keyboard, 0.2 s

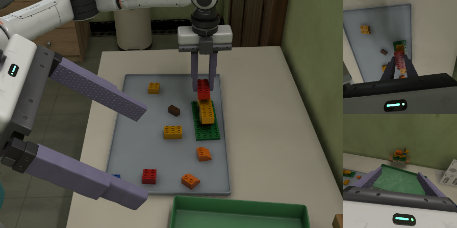R -52 335 342, 79 61 4, 5 0 -100, 128. L 66 666 914, -1 100 0, 100 1 3, 30. Base. Camera 774, -2 64 77, 100 3 0

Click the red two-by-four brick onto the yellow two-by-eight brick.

L> d3 f8 s3 x9
